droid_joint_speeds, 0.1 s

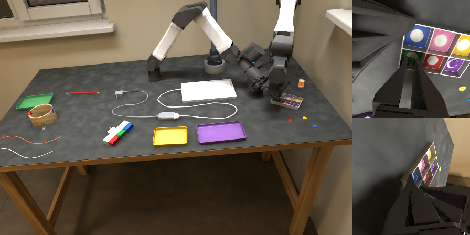R joints 73 37 105 -14 112 107, 250 250 802, 57 60 -56, 40 40 83, 0. L joints 17 9 117 53 90 -14, 306 236 803, 1 0 -100, 51 86 0, 14. Camera 1277 -73 1474, -79 -9 -61, -5 99 -9

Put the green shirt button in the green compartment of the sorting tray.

[0.00, 0.00, 0.00, 0.00, 0.00, 0.00, 1.00, 0.00, 0.06, 0.10, -0.15, 0.00, 0.00, 0.83]
